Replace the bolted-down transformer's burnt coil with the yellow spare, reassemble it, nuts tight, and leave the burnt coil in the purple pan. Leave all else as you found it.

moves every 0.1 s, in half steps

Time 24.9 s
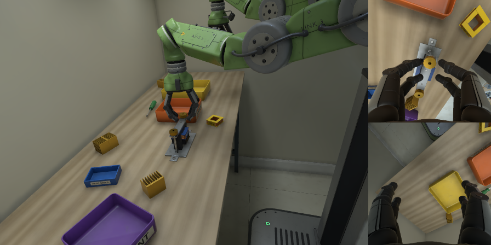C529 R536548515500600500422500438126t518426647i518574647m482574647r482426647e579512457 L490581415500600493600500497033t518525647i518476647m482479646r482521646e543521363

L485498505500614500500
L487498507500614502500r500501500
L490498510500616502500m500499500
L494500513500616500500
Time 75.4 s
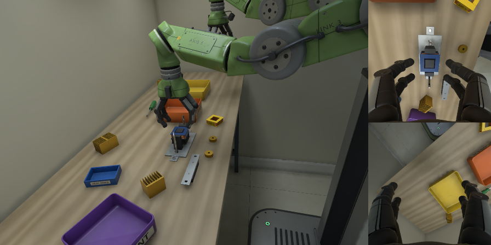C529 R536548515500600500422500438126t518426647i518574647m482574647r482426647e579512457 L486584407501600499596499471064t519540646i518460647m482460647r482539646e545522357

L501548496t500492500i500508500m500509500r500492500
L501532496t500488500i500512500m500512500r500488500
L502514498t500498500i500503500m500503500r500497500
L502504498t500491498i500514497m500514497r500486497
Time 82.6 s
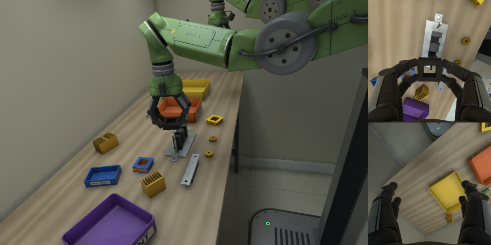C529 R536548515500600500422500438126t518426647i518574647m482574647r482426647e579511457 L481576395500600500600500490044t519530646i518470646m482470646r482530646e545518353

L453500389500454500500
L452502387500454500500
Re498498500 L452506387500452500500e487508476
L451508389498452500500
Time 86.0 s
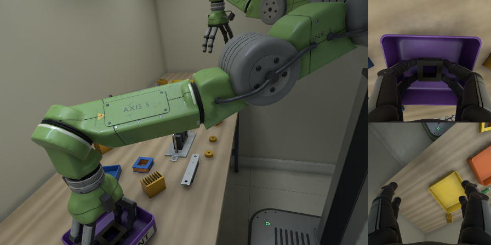C529 R536548515500600500422500438126t518426647i518574647m482574647r482426647e579511456 L450600323500600500558500581049t519532646i518467646m482468646r482532646e526522334

Lt500506500i500494500m500494500r500506500
hold
hold
hold
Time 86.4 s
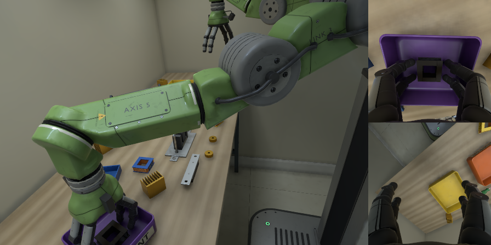C529 R536548515500600500422500438126t518426647i518574647m482574647r482426647e579511456 L450600323500600500558500581059t519538646i518462646m482462646r482538646e526522334

L502474500
L505446505t500502500i500498500m500498500r500502500
L517426525e520484510
L532420551e534488520
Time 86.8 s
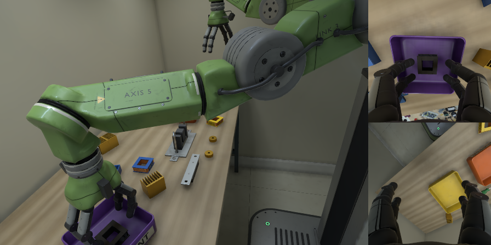C529 R536548515500600500422500438126t518426647i518574647m482574647r482426647e579511456 L452590326499600500558500581062t519539646i518461646m482461646r482539646e529520335

L550438580502502498500
L563466600
L567482608500502498500
L567484608
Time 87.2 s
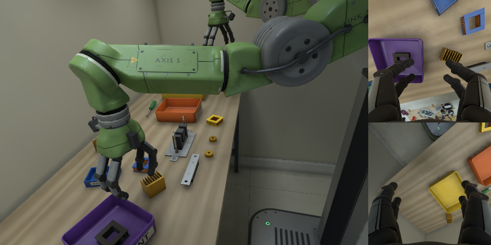C529 R536548515500600500422500438126t518426647i518574647m482574647r482426647e579511456 L462581343499600500559500581063t519540646i518460646m482460646r482540646e541518341

L567484608502502498500
L567486608502504498500
L567486608e535502512
L567488610502502500500e527508511
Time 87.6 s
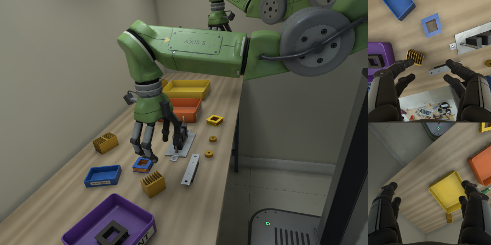C529 R536548515500600500422500438126t518426647i518574647m482574647r482426647e579511456 L476577366499600499561501579063t519540646i518460646m482460646r482540646e551517345

L567492610e518506511
L567496608502502498500
L569500609
L569502609502502498500
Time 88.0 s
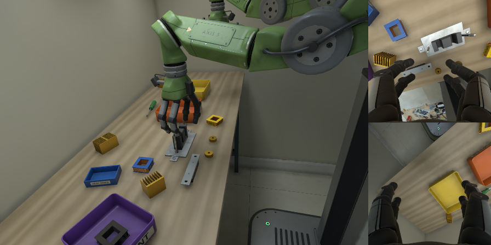C529 R536548515500600500422500438126t518426647i518574647m482574647r482426647e579511456 L492576393499600499562501578063t519540646i518460646m482460646r482540646e554517348

L567500608502504498500
L567500610
L569506609502502500500
L567512608
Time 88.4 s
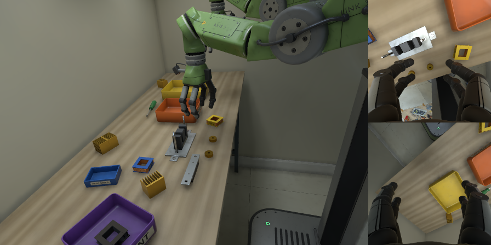C529 R536548515500600500422500438126t518426647i518574647m482574647r482426647e579511456 L507576417499600499564501577063t519540646i518460646m482460646r482540646e553515356

L564526602504502499500
L558538593
L543542565502502498500
L525538538
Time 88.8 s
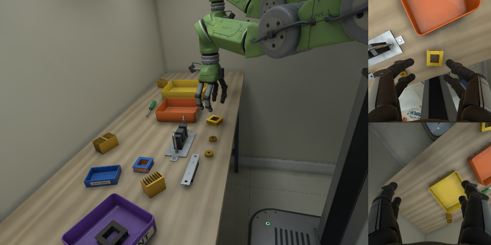C529 R536548515500600500422500438126t518426647i518574647m482574647r482426647e579511456 L518582436500600499565501576063t519540646i518460646m482460646r482540646e551515367

L513522516
hold
Le503514495
L502500498
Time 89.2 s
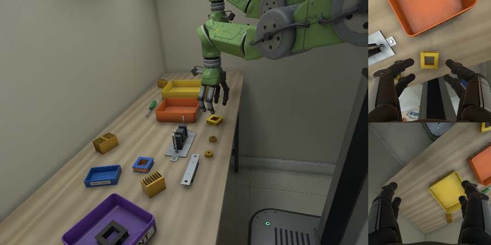C529 R536548515500600500422500438126t518426647i518574647m482574647r482426647e579511456 L520586439500600500565500576063t519540646i518460646m482460646r482540646e551517369

hold
L500502498
L500520498
L500542498
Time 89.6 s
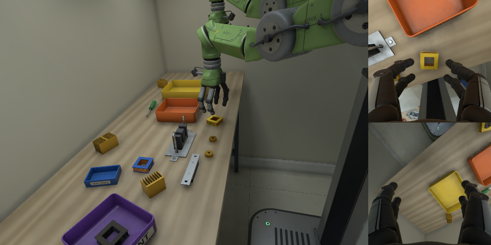C529 R536548515500600500422500438126t518426647i518574647m482574647r482426647e579511456 L520587439500600500565500576063t519540646i518460646m482460646r482540646e551518369

L500550498
L500546498t500497500i500503500m500503500r500497500
L502538498t500492500i500508500m500508500r500492500
L502526498t500488500i500512500m500512500r500488500
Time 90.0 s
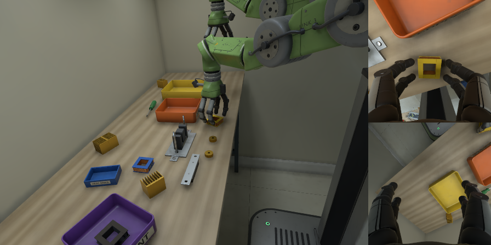C529 R536548515500600500422500438126t518426647i518574647m482574647r482426647e579511456 L519599439500600499565500576058t519537646i518463646m482463646r482537646e551521370

L502512498t500498500i500504500m500504500r500497500
Lt500491498i500514497m500514497r500486497e503510495
Lt500484496i500525493m500525493r500476493
Lt500477493i500532488m500532488r500467488
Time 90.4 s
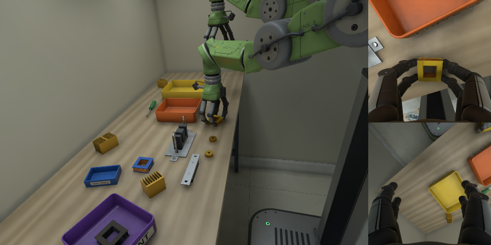C529 R536548515500600500422500438126t518426647i518574647m482574647r482426647e579511456 L519601439500600500565500576045t519531646i518470646m482470646r482531646e551522370

Li500531489m500531489r500468489
hold
L502498498
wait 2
L501476496
L499448496
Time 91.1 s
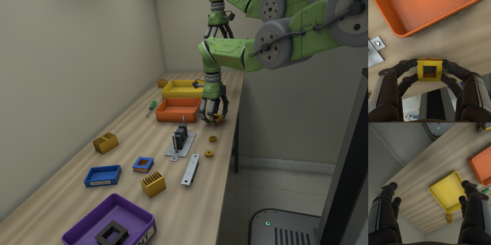C529 R536548515500600500422500438126t518426647i518574647m482574647r482426647e579511456 L520597439500600500565500576044t519530646i518470646m482470646r482530646e551522370

L492420489500506502500
L481406477500518500500
L457414455500544500500e492484477
L435436435498568500500
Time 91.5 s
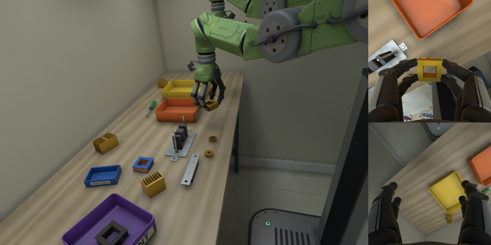C529 R536548515500600500422500438126t518426647i518574647m482574647r482426647e579511456 L513579432500600501581500559044t519530646i518470646m482470646r482530646e551517365

L420462421498582500500
L416482418498588500500
L417496416498586500500
L423498423498580500500
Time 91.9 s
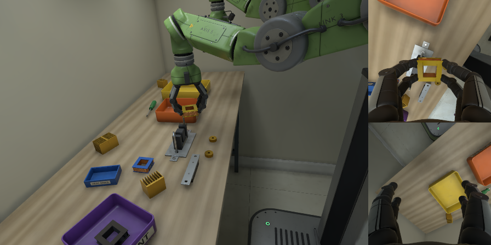C529 R536548515500600500422500438126t518426647i518574647m482574647r482426647e579511456 L497576417500600501600500506044t519530646i518470646m482470646r482530646e548519359

L440498438498564500500
L460498459498544500500
L481498477498522502500
L495496493500506502500
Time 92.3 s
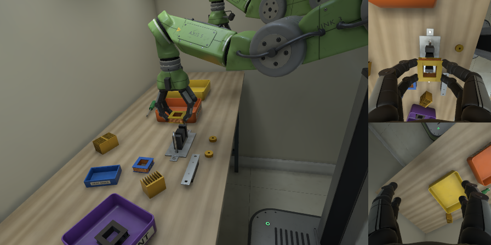C529 R536548515500600500422500438126t518426647i518574647m482574647r482426647e579511456 L487576407500600500596500471044t519530646i518470646m482470646r482530646e545520357

L502498498
hold
hold
hold
L500520498
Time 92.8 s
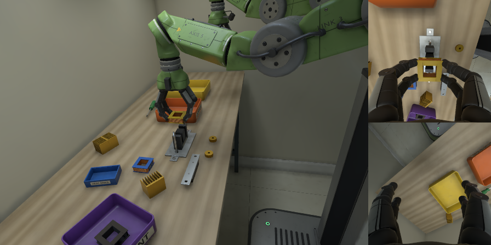C529 R536548515500600500422500438126t518426647i518574647m482574647r482426647e579511456 L487576407500600500596500471044t519530646i518470646m482470646r482530646e545520357

L500540498
L502540498500500498500
L501532496
L502528498
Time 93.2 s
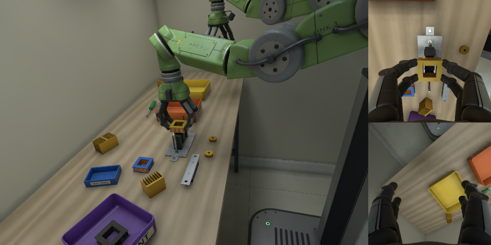C529 R536548515500600500422500438126t518426647i518574647m482574647r482426647e579511456 L487585407501600499596499471044t519530646i518470646m482470646r482530646e544523357

L502528498t500484496i500523493m500524493r500476493
L502534498t500495499i500508499m500508499r500492499
L502538498t500501500i500499500m500499500r500501500
L502534498t500501500i500499500m500499500r500501500
